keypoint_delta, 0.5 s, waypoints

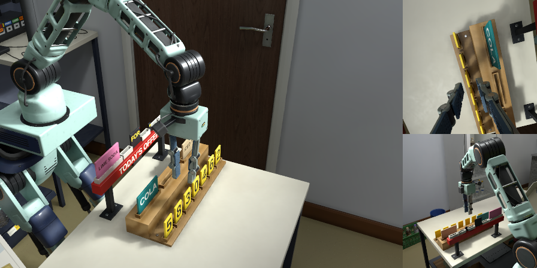R -34 651 822, -1 100 0, -92 -1 40, 30. Camera 783, 1 55 84, 100 -1 0

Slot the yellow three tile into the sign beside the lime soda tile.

R505527499503500499503501499
